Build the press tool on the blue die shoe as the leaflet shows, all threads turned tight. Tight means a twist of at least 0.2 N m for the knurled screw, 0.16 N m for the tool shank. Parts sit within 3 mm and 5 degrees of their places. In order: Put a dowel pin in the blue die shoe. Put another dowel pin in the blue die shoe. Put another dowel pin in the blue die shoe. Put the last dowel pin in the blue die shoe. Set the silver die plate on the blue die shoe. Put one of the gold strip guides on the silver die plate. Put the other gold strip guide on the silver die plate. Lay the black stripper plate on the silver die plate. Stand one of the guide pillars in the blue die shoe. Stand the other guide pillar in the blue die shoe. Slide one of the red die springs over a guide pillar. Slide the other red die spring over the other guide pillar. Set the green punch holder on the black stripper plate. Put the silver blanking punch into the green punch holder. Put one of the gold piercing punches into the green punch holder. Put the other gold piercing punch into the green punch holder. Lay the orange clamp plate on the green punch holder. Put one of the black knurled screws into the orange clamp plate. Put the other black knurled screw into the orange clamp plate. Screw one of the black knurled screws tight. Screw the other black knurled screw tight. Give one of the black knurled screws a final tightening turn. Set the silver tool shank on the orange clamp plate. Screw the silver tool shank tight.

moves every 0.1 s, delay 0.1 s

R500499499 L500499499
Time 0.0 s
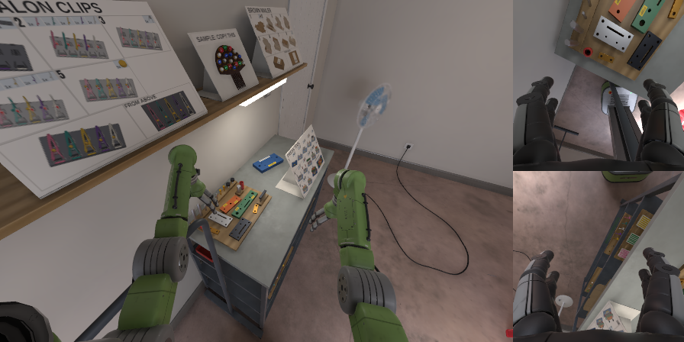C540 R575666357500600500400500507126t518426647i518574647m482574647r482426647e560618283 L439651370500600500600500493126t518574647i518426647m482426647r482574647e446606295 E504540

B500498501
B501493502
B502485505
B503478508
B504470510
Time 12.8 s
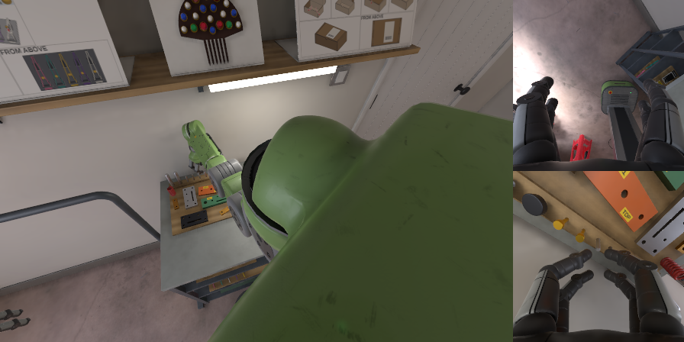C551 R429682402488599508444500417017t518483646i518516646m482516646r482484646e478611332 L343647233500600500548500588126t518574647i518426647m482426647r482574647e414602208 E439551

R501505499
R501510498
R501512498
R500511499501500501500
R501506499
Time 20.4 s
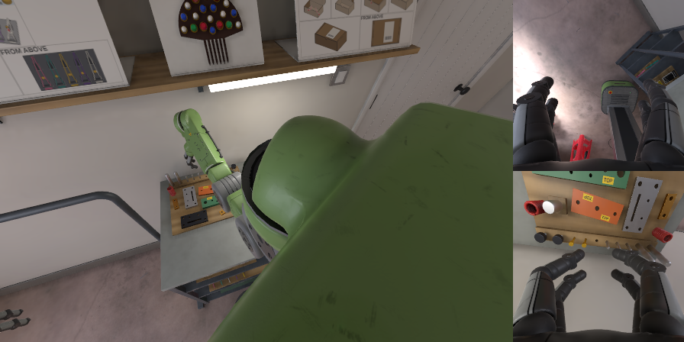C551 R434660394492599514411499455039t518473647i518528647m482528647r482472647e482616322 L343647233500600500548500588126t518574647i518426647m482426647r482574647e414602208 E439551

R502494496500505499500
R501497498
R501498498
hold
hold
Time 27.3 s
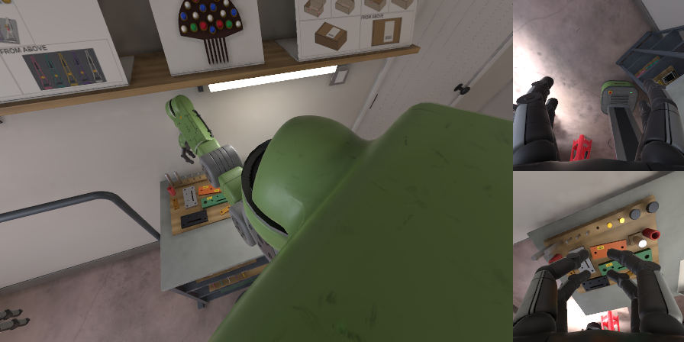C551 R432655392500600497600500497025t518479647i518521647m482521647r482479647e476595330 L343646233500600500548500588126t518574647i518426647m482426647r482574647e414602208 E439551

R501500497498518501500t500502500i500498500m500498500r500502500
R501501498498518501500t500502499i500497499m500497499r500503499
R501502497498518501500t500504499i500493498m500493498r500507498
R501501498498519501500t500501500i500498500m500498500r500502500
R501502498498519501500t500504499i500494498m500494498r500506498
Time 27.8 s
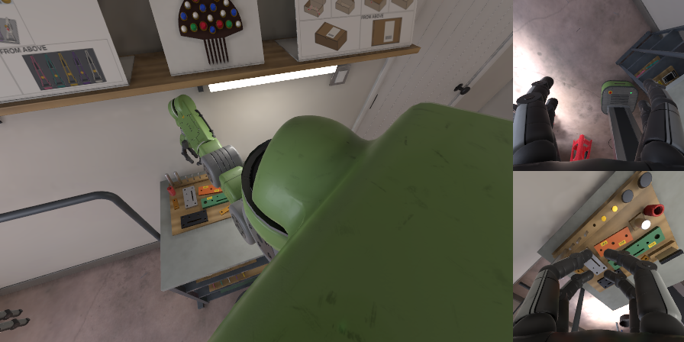C551 R432655391498600494594500467015t518484646i518516646m482516646r482484646e477596331 L343646233500600500548500588126t518574647i518426647m482426647r482574647e414602208 E439551

R501502498498518501500t500498501i500503501m500503501r500497501
R501503498498518501500i500503501m500503501r500497501
R501503498498518501500
R501503499498518502500
R500503499499518502500
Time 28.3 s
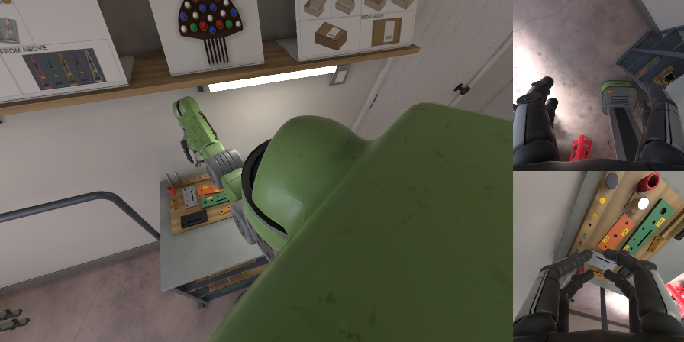C551 R432657391493599491577499437015t518484646i518515646m482515646r482484646e478600331 L343646233500600500548500588126t518574647i518426647m482426647r482574647e414602208 E439551

R500504498499519502500
R500505498499519502500
R500505499499518502500
R500505500499518502500
R500506500499518502500
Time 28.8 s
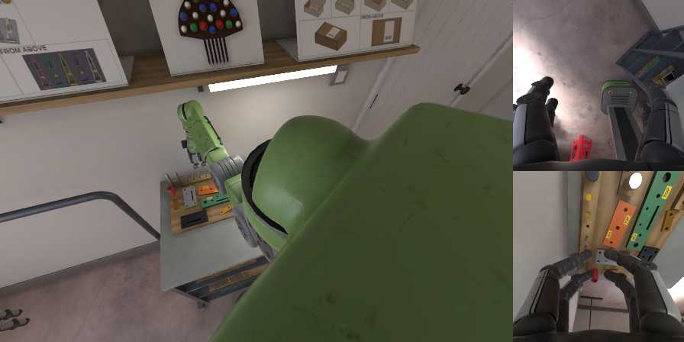C551 R431660391486599493548500413016t518484646i518516646m482516646r482484646e480605330 L343646233500600500548500588126t518574647i518426647m482426647r482574647e414602208 E439551

R499506501499518502500
R498507501499518502500
R497507501500518503500
R497509501500519503500
R497509502500519502500
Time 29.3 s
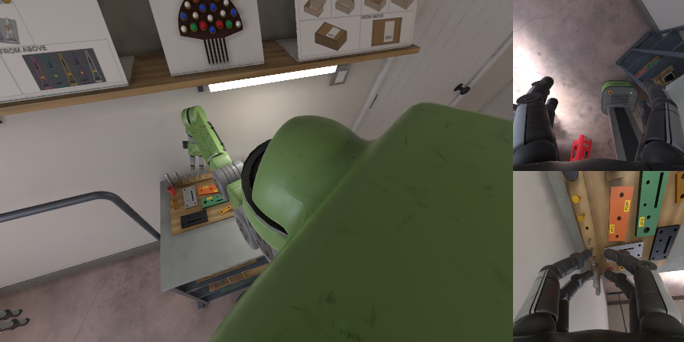C551 R430664392480598497516500401016t518484646i518516646m482516646r482484646e482610328 L343646233500600500548500588126t518574647i518426647m482426647r482574647e414602208 E439551

R496509503500518502500
R494509504501518503500
R494511504501518503500
R494511504501518502500
R494511504501518502500
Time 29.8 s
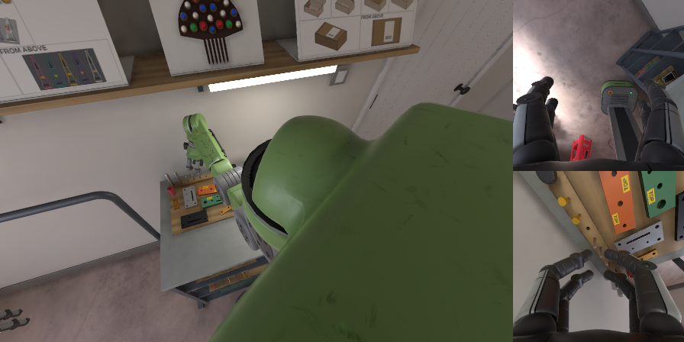C551 R427670395477597504482500402016t518484646i518516646m482516646r482484646e482615327 L343646233500600500548500588126t518574647i518426647m482426647r482574647e414602208 E439551

R494511504501519503500
R494512504501519503500
R494512504501518502500
R494512504502516502500
R496511503502513502500
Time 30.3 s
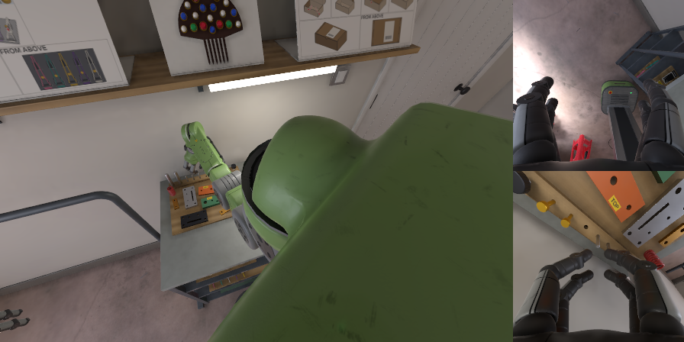C551 R423677398476596513450500413016t518484646i518516646m482516646r482484646e481618325 L343646233500600500548500588126t518574647i518426647m482426647r482574647e414602208 E439551

R498508501501508501500
R499504500501504501500
R500502499
R501502499500501500500
hold
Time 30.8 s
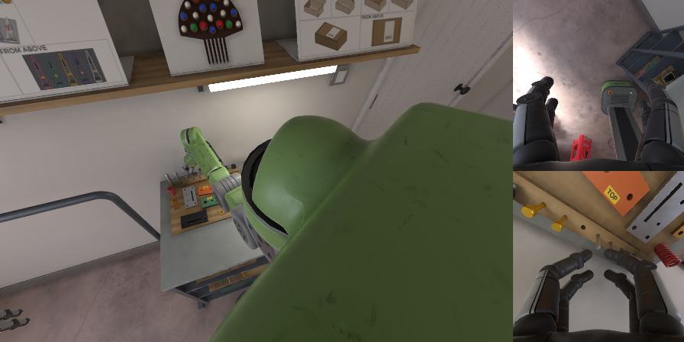C551 R422681399476596518441500419016t518484646i518516646m482516646r482484646e481619324 L343646233500600500548500588126t518574647i518426647m482426647r482574647e414602208 E439551

hold
hold
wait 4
R500505499
R499511500
R500513500
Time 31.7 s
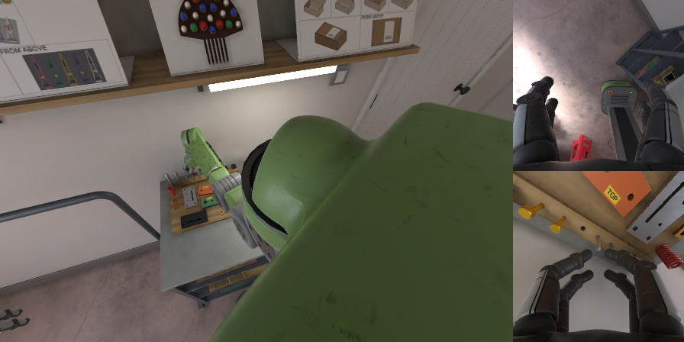C551 R421683399476596517441500420016t518484646i518516646m482516646r482484646e480619325 L343646233500600500548500588126t518574647i518426647m482426647r482574647e414602208 E439551

R500512500
R501508498
hold
hold
R501498499t500502500i500498500m500498500r500502500
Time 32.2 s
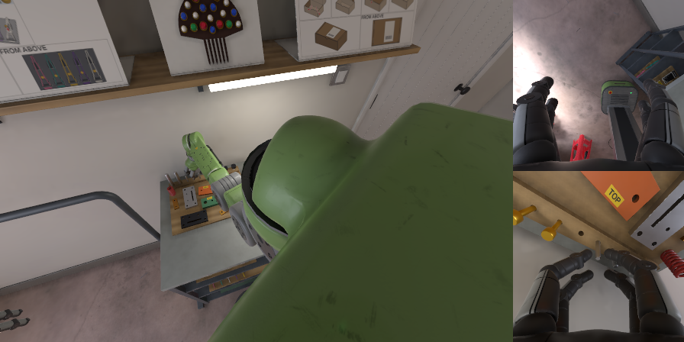C551 R421688399476596517441500420016t518484646i518516646m482516646r482484646e480619325 L343646233500600500548500588126t518574647i518426647m482426647r482574647e414602208 E439551

Rt500505500i500496500m500496500r500504500
Rm500495500
Rt500505500i500496500m500495500r500505500
Rt500505500i500496500m500495500r500505500
Rt500505500i500496500m500495500
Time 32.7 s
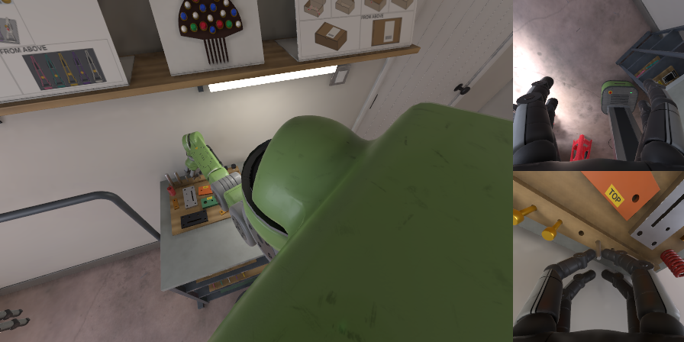C551 R421687400476596517441500420007t518489647i518512646m482511646r482488646e480619325 L343646233500600500548500588126t518574647i518426647m482426647r482574647e414602208 E439551

Rt500499500i500501500m500495500r500505500
Rt500499500i500500499m500495500r500505500
Rt500502499i500498499m500498500r500502500
Rt500506498i500492498m500495498r500504498
Rt500510497i500488496m500491495r500509495
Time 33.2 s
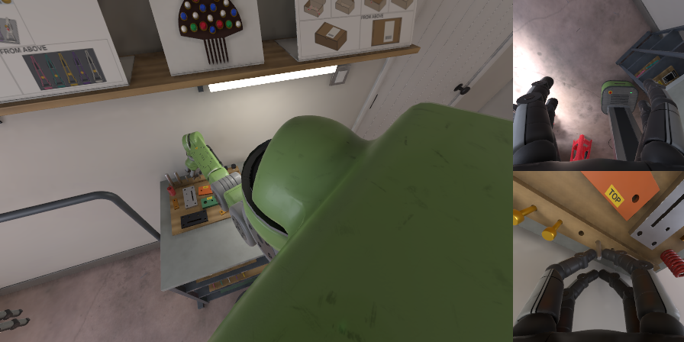C551 R421687400476596517441500420006t518490647i518512647m482507647r482493647e480619325 L343646233500600500548500588126t518574647i518426647m482426647r482574647e414602208 E439551

Rt500509497i500487495m500490495r500510495
hold
R501497499i500487495
R501495499
R501491499
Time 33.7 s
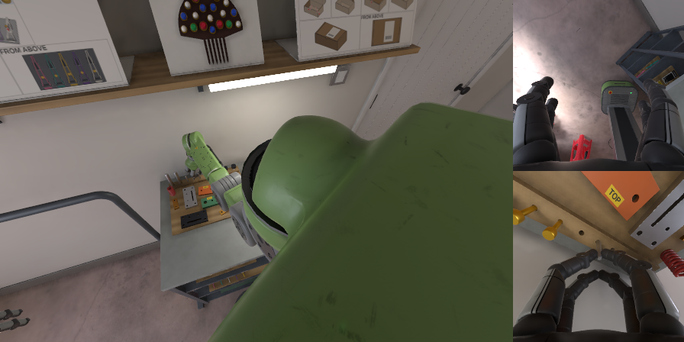C551 R421687400476596517441500420003t518492647i518511647m482505646r482494646e480619325 L343646233500600500548500588126t518574647i518426647m482426647r482574647e414602208 E439551

R501489498
R501487499
R500488499
R500491499
hold
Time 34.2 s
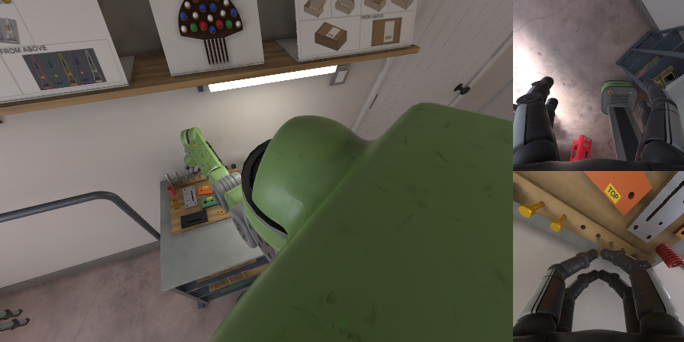C551 R421682400476596517441500420003t518492647i518511647m482505646r482494646e480619325 L343646233500600500548500588126t518574647i518426647m482426647r482574647e414602208 E439551

hold
hold
R507490500500497500500
R514481501500494500500
R525475503500489500500
R536472505500484500500
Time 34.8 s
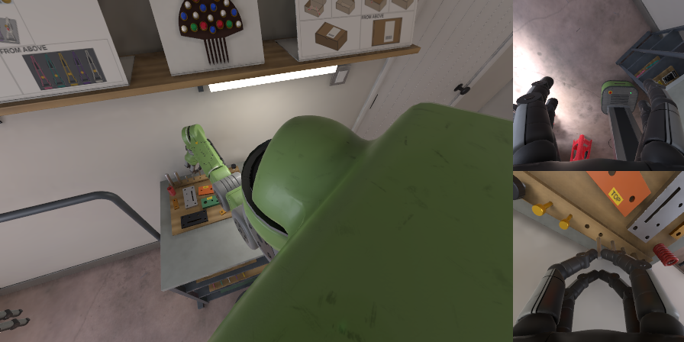C551 R424678400476596516444500417003t518492647i518511647m482505646r482494646e482619324 L343646233500600500548500588126t518574647i518426647m482426647r482574647e414602208 E439551

R541472506500481500500
R543475506499481500500
R543477506499481500500
R543478506500480500500
R544479506500480499500
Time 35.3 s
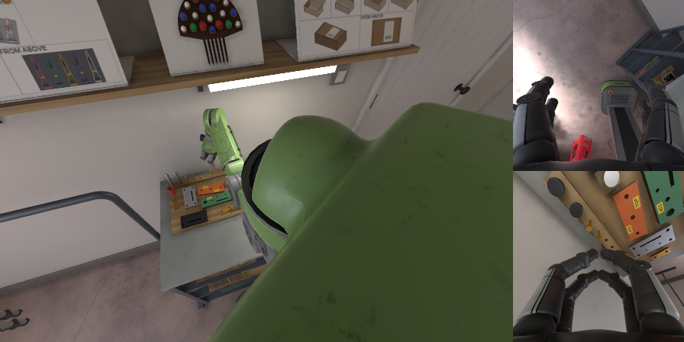C551 R444664403471595508473500404003t518492647i518511647m482505646r482494646e492617328 L343646233500600500548500588126t518574647i518426647m482426647r482574647e413602208 E439551

R545479506499481499500
R548478507499481499500
R551479508499481500500
R553482509499482500500
R554484510500484499500
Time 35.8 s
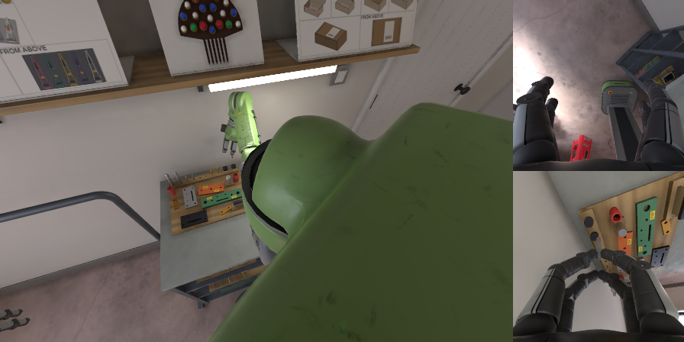C551 R469653407470595497509500400003t518492647i518511647m482505646r482494646e502609334 L343646233500600500548500588126t518574647i518426647m482426647r482574647e413602208 E439551

R554487511500488499500
R555491510500491499500
R555498508500495500500
R555504506
R554511504500503499500
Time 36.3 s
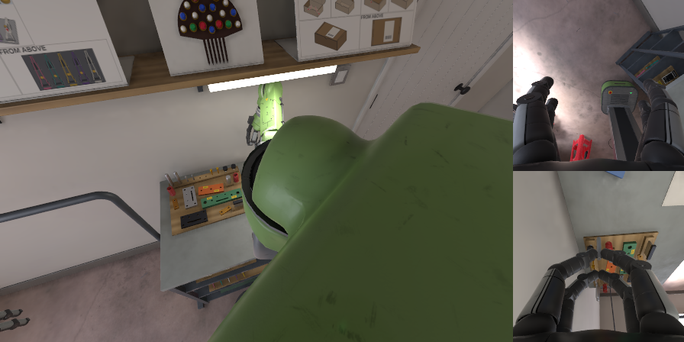C551 R497649413471595491529500404003t518492647i518511647m482505646r482494646e514599342 L342646233500600500548500588126t518574647i518426647m482426647r482574647e413602208 E439551

R553515501500506499500
R552520498500508499500
R551522496501510499500
R549525495501511499500
R548527494500512499500
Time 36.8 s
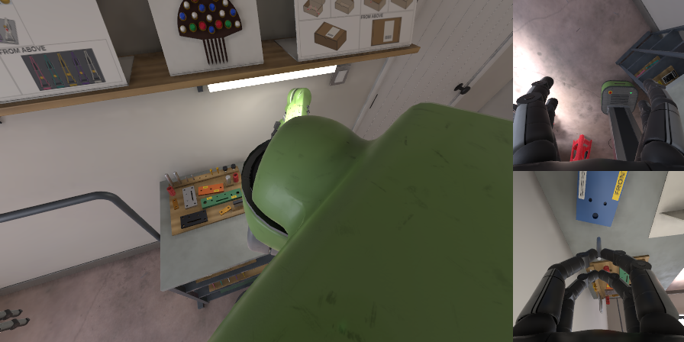C551 R525658414471595494518499402003t518492647i518511647m482505646r482494646e527600342 L342646233500600500548500588126t518574647i518426647m482426647r482574647e413602208 E439551

R547528494500513500500
R546528494501513500500
R541526494501512499500
R534523495500510499500
R522515497500506499500
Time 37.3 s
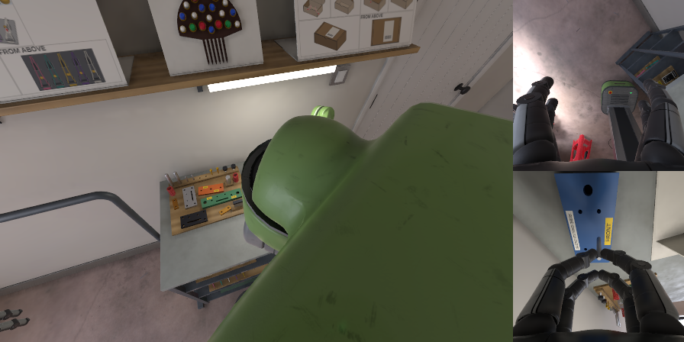C551 R550673412470595500496499400003t518492647i518511647m482505646r482494646e539604341 L342646233500600500548500588126t518574647i518426647m482426647r482574647e413602208 E439551

R511508498501503499500
R505504498
hold
hold
R500499499
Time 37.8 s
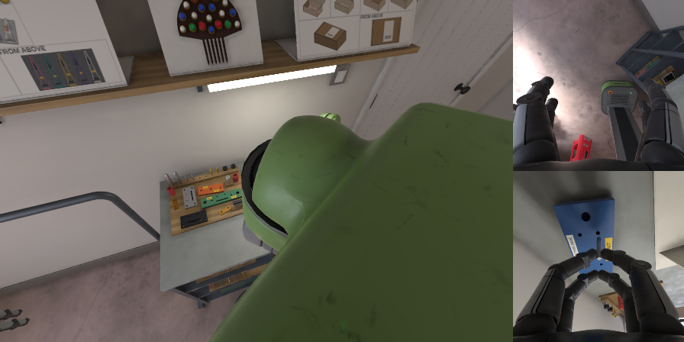C551 R556679411471596502489499401003t518492647i518511647m482505646r482494646e543604341 L342646233500600500548500588126t518574647i518426647m482426647r482574647e413602208 E439551

hold
hold
hold
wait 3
R500504498
R500509498501500500500
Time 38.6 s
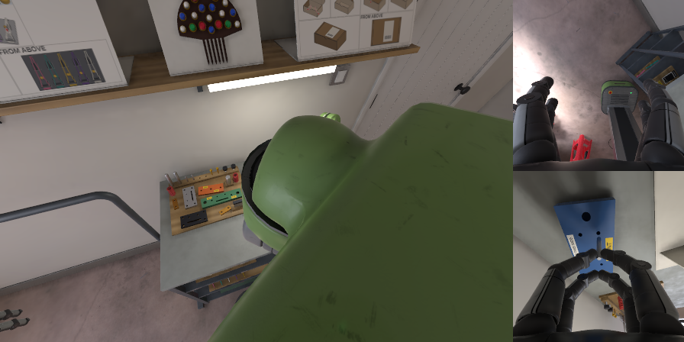C551 R556679411471596502490499401003t518492647i518511647m482505646r482494646e543604341 L342646233500600500548500588126t518574647i518426647m482426647r482574647e413602208 E439551

R500509498
R500506499
R500503499501500500500
hold
R500499498
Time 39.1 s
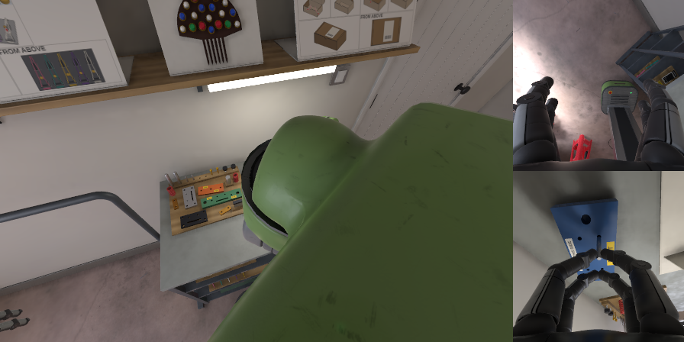C551 R556683411471596503490500401003t518492647i518511647m482505646r482494646e543604341 L342646233500600500548500588126t518574647i518426647m482426647r482574647e413602208 E439551

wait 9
R500499498
hold
hold
hold
R500500498
R500501498
R500501498
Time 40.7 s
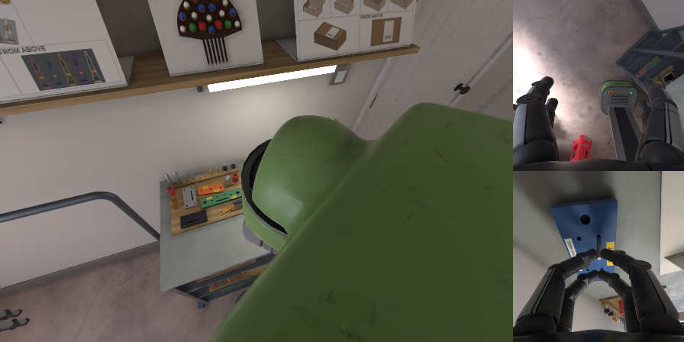C551 R556683411471596503490500401003t518492647i518511647m482505646r482494646e543605341 L342646233500600500548500588126t518574647i518426647m482426647r482574647e413602208 E439551

R500501499
R500502498
R500502498
R500501499
R500500499
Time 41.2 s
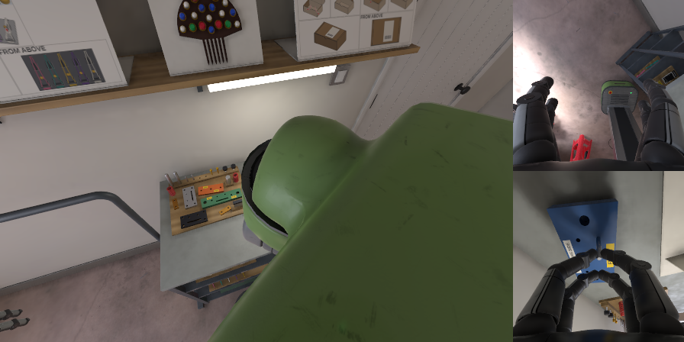C551 R556685411471596503490500401003t518492647i518511647m482505646r482494646e543605341 L342646233500600500548500588126t518574647i518426647m482426647r482574647e413602208 E439551

R500500498
hold
hold
hold
hold
R500502499
